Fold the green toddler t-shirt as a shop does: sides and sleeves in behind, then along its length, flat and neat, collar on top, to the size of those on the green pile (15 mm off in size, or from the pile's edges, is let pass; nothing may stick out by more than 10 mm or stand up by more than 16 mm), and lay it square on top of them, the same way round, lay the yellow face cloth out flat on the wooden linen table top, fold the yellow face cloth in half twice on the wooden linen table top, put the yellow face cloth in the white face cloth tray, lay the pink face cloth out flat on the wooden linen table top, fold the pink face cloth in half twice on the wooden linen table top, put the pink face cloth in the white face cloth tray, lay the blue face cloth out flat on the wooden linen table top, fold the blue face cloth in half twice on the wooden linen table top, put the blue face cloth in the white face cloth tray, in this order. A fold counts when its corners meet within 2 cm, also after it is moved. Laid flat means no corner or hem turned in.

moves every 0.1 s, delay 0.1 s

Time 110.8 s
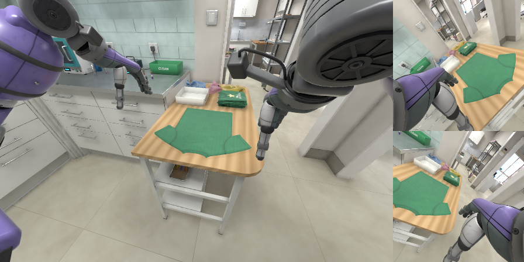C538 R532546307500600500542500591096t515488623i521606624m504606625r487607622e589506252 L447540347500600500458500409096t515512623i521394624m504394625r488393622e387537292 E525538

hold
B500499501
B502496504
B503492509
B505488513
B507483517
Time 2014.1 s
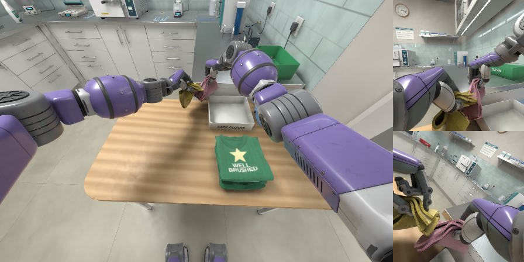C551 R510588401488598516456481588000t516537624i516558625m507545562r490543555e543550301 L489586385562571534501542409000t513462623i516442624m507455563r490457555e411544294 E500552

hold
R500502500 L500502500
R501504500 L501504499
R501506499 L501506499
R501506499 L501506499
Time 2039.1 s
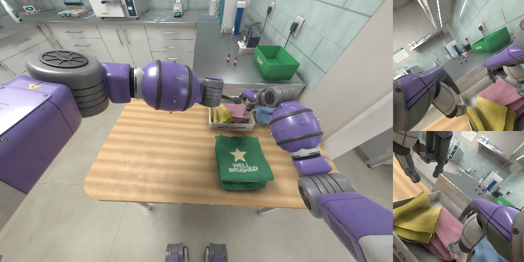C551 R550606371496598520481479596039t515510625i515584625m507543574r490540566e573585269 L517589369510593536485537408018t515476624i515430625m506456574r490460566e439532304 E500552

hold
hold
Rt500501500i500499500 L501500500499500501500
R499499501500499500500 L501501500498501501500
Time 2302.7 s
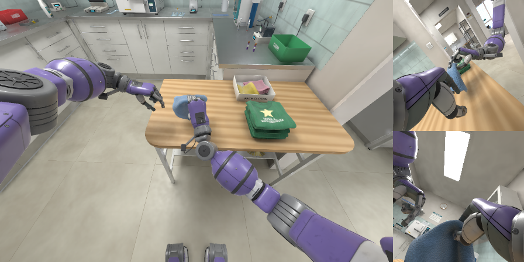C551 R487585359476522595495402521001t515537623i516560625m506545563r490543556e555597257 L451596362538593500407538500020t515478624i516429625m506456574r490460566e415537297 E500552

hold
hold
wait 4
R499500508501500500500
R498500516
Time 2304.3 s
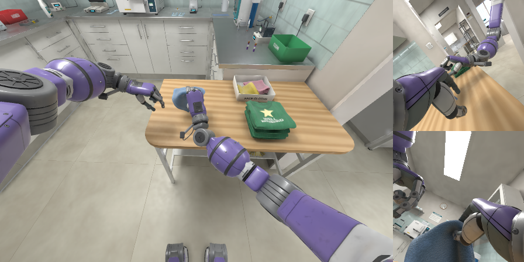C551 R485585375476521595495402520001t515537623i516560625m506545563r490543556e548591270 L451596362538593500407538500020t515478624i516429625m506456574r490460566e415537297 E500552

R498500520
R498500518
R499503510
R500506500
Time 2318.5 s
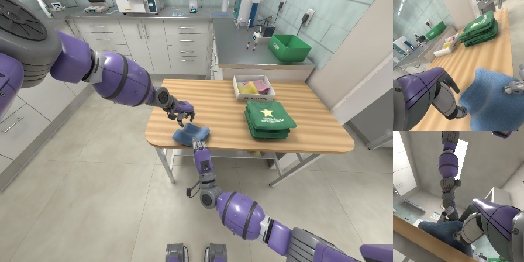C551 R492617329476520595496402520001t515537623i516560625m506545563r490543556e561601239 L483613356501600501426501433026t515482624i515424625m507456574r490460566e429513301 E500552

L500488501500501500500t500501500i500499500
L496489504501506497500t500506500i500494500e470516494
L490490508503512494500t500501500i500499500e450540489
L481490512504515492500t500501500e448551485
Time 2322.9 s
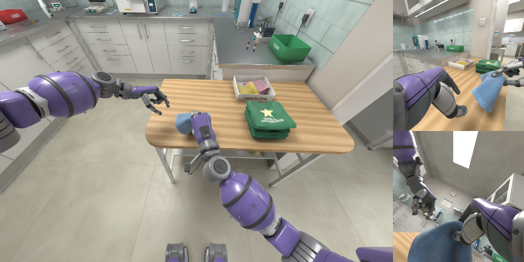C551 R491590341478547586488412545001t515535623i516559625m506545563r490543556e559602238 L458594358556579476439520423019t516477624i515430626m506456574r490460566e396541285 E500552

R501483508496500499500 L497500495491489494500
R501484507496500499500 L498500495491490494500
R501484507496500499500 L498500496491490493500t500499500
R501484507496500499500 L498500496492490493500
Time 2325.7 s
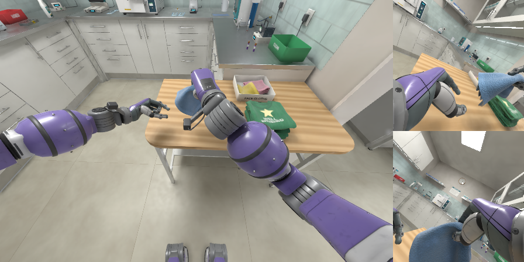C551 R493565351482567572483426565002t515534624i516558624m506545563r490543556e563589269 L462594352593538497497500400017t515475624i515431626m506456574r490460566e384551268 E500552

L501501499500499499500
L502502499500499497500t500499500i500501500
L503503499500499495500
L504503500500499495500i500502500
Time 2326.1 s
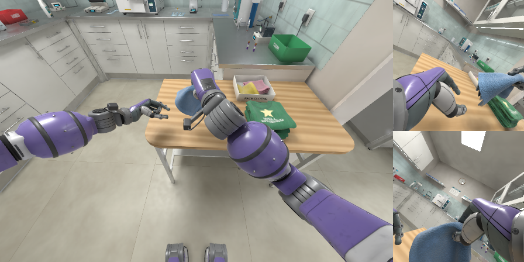C551 R493565351482567572483426565002t515534624i516558624m506545563r490543556e563589269 L462594352593536498498500400016t515475624i515431626m506456574r490460566e384552267 E500552

L504503499500499494500t500499500
L506503499500499494500i500502500
L508504498500499493500t500499500
L509503499500499493500i500502500
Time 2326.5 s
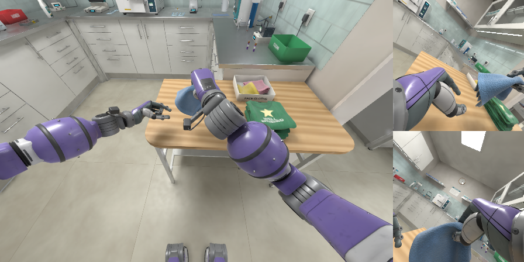C551 R493565351482567572483426565002t515534624i516558624m506545563r490543556e563589269 L464595351596529499499501400014t515474624i515433626m506456574r490460566e386557266 E500552

L509503499500499493500t500499500i500501500
L511503498500499492500t500498500
L513503498500498492500
L514503498500498492500t500498500i500501500
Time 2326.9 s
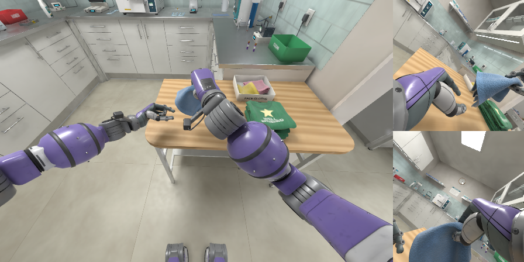C551 R493565351482567572483426565002t515534624i516558624m506545563r490543556e563589269 L468596351598519500500501400013t515473624i515434626m506456574r490460566e389563265 E500552

L514502498500498492500
L514502498500499492500i500502499
L515502498500499492500t500499500
L515502498500499492500
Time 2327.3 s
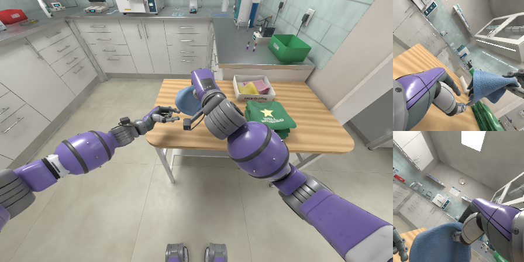C551 R493565351482567572483426565002t515534624i516558624m506545563r490543556e563589269 L474597350600507503503500400010t515471624i516435626m506456574r490460566e393571264 E500552

L515502498500498493500
L515500499500499494500
L516499500
L517499500
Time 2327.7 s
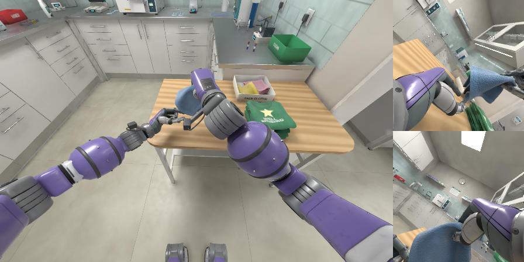C551 R493565351482567572483426565002t515534624i516558624m506545563r490543556e563589269 L480597350600498504504500400009t516470624i516437625m506456574r490460566e398577263 E500552

L517499501
L516499501
L515499501
L512499501
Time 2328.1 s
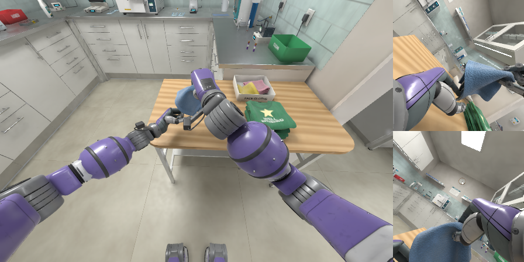C551 R493565351482567572483426565002t515534624i516558624m506545563r490543556e563589269 L487597350600497504504500400009t516470624i516437625m506456574r490460566e402579264 E500552

L507499501
hold
hold
hold
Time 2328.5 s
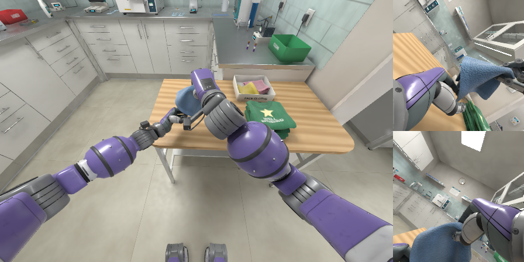C551 R493565351482567572483426565002t515534624i516558624m506545563r490543556e563589269 L490596350600497504504500400009t516470624i516436625m506456574r490460566e404580265 E500552

Lt500499500i500499500
Lt500494498i500504499m500500499r500500499
Lt499498500i499500501m500501500r500501500
Lt500497500i500501500m500501500
Lt500491498i501508498m500500498r500500498
Lt500501500i500501500m500499500r500499500
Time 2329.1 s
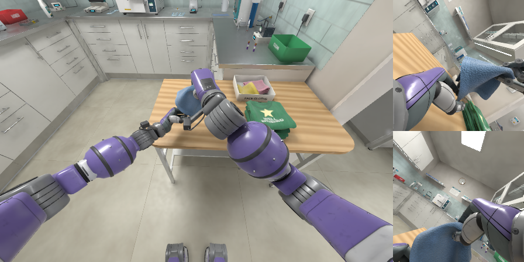C551 R493565351482567572483426565002t515534624i516558624m506545563r490543556e563589269 L490596350600497504504500400004t515466624i516438625m506457574r490460566e404580265 E500552

Lt500501500
Lt500498499i500502499m499500500r500500501
Lt501489497i502510497m500500497r500500497
Lt501488496i502511496
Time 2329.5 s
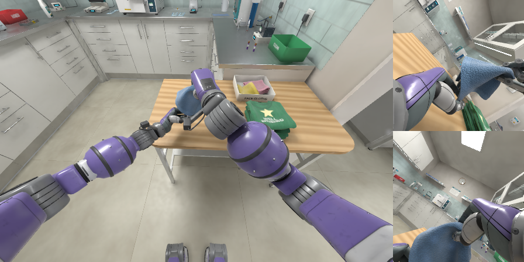C551 R493565351482567572483426565002t515534624i516558624m506545563r490543556e563589269 L490596350600497504504500400000t515463623i516442624m506456573r490460565e404580265 E500552

Lt501488496i502511496m500500497
Lt501488496i502512496m500500497r500500497
L500500501m500500497
Lt501487495i502513495m500500497r500500497
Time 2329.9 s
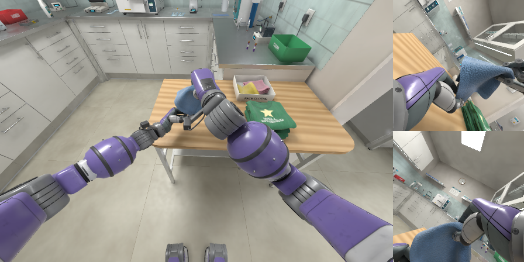C551 R493565351482567572483426565002t515534624i516558624m506545563r490543556e563589269 L490596350600497504504500400000t516460623i517444624m506456569r490459561e404580265 E500552

Lt501486495m500500497r500499497
Li502513495m500500497
Lm500500497r500499498
Li502514495m500500497r500499498
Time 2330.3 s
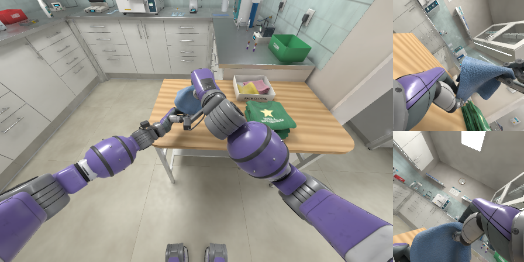C551 R493565351482567572483426565002t515534624i516558624m506545563r490543556e563589269 L490596350600497504504500400000t516460623i517444624m506456565r490458558e404580265 E500552

Lm500499498
Li502514494r500499499
Lt501485494i502514494
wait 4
R501505500 L499498501500500501500
R503510500 L497496501500500503500
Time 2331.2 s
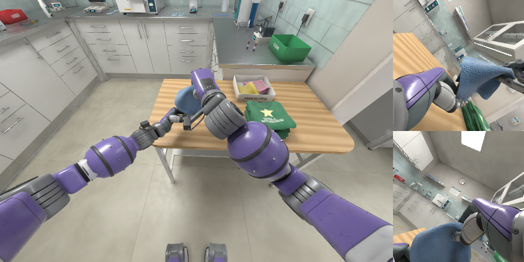C551 R493565351482567572483426565002t515534624i516558624m506545563r490543556e563589269 L490596350600497504504500400000t516460623i516444624m506455563r490457556e404580265 E500552

R504513500 L496494500500500504500
R503512500 L496494500500500504500
R503512500 L496494500500500504500
R503512500 L496494500500500504500
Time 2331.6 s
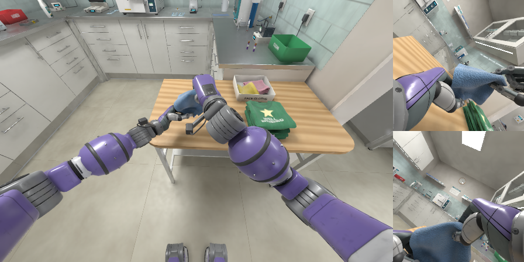C551 R494570351482567572483426565002t515534624i516558624m506545563r490543556e565590266 L488594351600502504504500400000t516460623i516444624m506455563r490457556e401577266 E500552

R503512501 L496494500500500505500
R503512500 L496494500500500505500
R502508500 L496494501500500504500
R502504500t501515495i502487495 L497496501500500503500
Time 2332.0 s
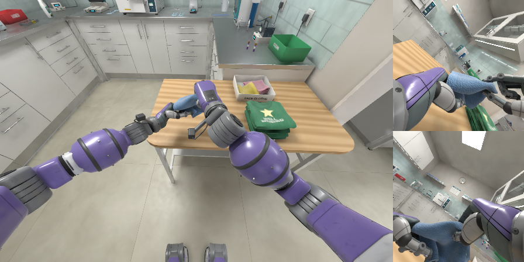C551 R495575351482567572482426565002t515534624i516558624m506545563r490543556e567591263 L486592351599509504505500400000t516460623i516444624m506455563r490457556e397572267 E500552

Rt501513496i501489496 L498496501500500503500
R501501500t501512497i501490497 L498496500501500503500
R501501500t501508497i501494498m500500502r500499502 L497496500501500503500
R501502500t500502499i500501500m500499504r500499505 L497496500501500503500
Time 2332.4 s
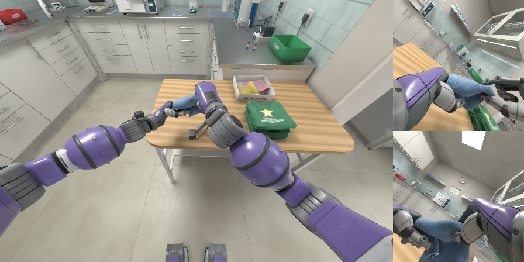C551 R496576351482567572483426565003t515533624i516558625m506545563r490543556e567591263 L486591351599513505505501400000t516460623i516444624m506455563r490457556e395570267 E500552

Rt500495500i499507501m500499509r500497507 L497495501500500503500
R501502500t500497501i499505501m500499506r500498507 L498496500500500503500
Rt500492500i499508500r500499505 L497496501501500504500
R502501500t500496500i500503500m500500502r500500503 L498497500501500504500
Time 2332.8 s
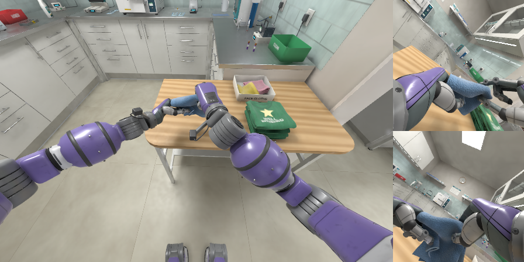C551 R496576351482567572482426565010t515529625i515565626m506543570r490540564e567591262 L485589351598517505505502400000t516460623i516444624m506455563r490457556e393567268 E500552

R502501500t500493500i500506500m500500502 L497495501500500503500
Rt500499500i500501500m500500502 L497496501500500503500
R501502500t500494500i500506500m500500502 L497496501501500503500
R502501499t500496500 L498495500501500504500
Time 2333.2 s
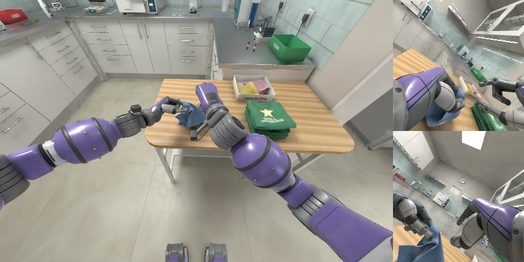C551 R497577351482567572482426565018t515523625i515570626m507543573r490540566e568591262 L483588351597522505505503400000t516460623i516444624m506455563r490457556e392563269 E500552

R507497494 L497491500501500505500
R513491489 L495487501501500507500
R516488487 L495485501502500509500
R517488486 L494484501502499509500
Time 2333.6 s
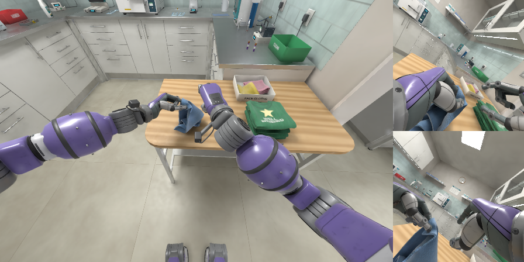C551 R500575349482567572483426565024t515520625i515574626m507543574r490540566e571591261 L482584352595529506505505400000t516460623i516444624m506455563r490457556e389558271 E500552

R516489486 L495485500502499509500
R516488486e524487498 L494484501502500509500
R516488487e535473507 L495484501502500509500
R516489488e542462512 L495485501502500509500
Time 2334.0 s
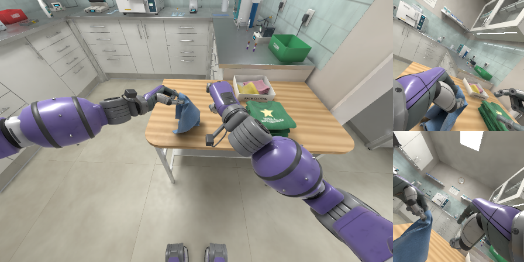C551 R507570343482567572483426565024t515520625i515574626m507543574r490540566e579588259 L479578352591541508504508400000t516460623i516444624m506455563r490457556e386546273 E500552

R515494492500500501500e532470507 L495482501503499508500
R513498496501500501500e520483498 L495477502503499508500
R511500499 L496476502503499507500
R511500500501500500500i500499500 L496475503503499507500
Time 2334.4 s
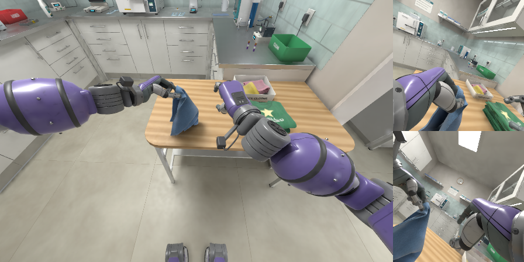C551 R513567340481566573483425564024t515520625i515574626m507543574r490540566e593575260 L477569353585552511505514401000t516460623i516444624m506455563r490457556e384530275 E500552

R511501500501500500500 L496478502503499508500
R511500499 L496476502503499508500
R511500499501500500500 L496475501503499508500
R511500499501500500500t500501500e506497494 L496475502503499507500e505463498
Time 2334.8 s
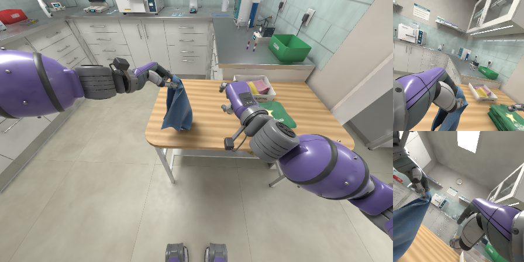C551 R517567340481565573483424563024t515519625i515574626m507543574r490540566e596574257 L475561354580559514505517402000t516460623i516444624m506455563r490457556e384521274 E500552

R511500499501500501500e508496491 L497476502503500507500e507463498
R511500499501500501500e508495490 L497476502503500508500e507465497
R511500500e508493491 L496475502503499508500e507469495
R511501500501500500500t500501500i500499500e508494492 L496477502502499508500e507472494
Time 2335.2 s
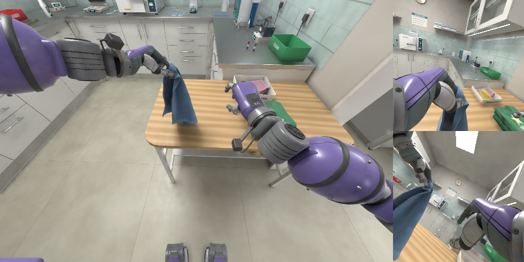C551 R522567339481564574484423562023t515520625i515574626m507543574r490540566e601571253 L473550355572567518503523403000t516460623i516444624m506455563r490457556e387504273 E500552

R510500499502500500500e508494492 L496476502503499507500
R510500499t500502500i500498500 L496476502503499507500
R511500499501501501500t500501500i500499500 L496475502503499507500e507475492
R512500499501501501500 L496475502503499508500e507478492
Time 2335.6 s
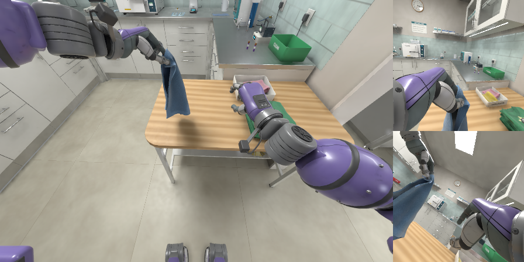C551 R526567339481563575484422561021t515521625i515572626m507543574r490540566e603569250 L471542355566572522503526404000t516460623i516444624m506455563r490457556e389496271 E500552

R511501499 L496476502503499508500e507480492
R510500500501500500500 L496478502503499507500e508481493
R506500500 L498485501502499504500
hold
